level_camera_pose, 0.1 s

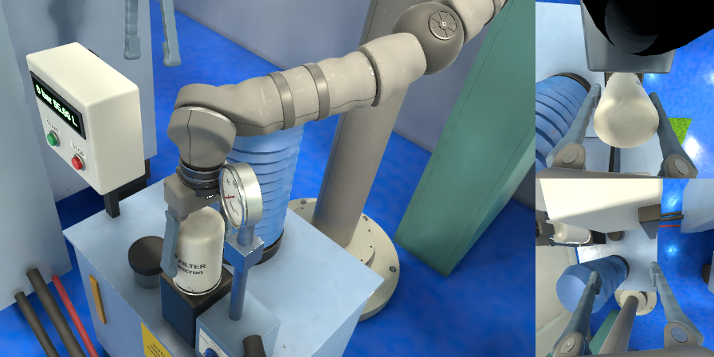R -164 403 766, 7 94 -34, -76 27 59, 95. L -43 587 473, -1 100 -4, -77 -3 -64, 92. Camera 791, 8 66 75, 99 -12 0
R459601442507594466424527559095 L489647368499600496423497436092

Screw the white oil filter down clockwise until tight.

L489647368499600497462496407078
